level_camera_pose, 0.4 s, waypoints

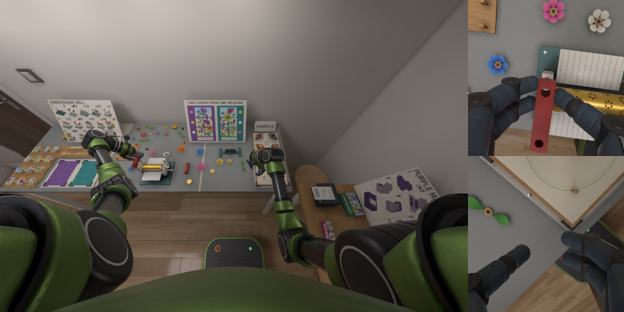R 122 805 420, 0 100 0, 71 -1 -70, 32, tips 0 -25 145, 12 24 147, -12 24 146. L -570 777 485, -6 98 21, 100 6 4, 13, tips 0 14 144, 12 -15 147, -12 -16 146. Base. Head 0 57. Camera 938, 0 84 54, 100 0 0
R530701355500600500571499430032t500500500i500500500m500500500 L358694371494598521600506504013t500500500i500500500m500500500 B500500500 E500500

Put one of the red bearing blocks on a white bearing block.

Rt500499500i500501500 L358699371494597522600505503000t500487495i500513495m500512495
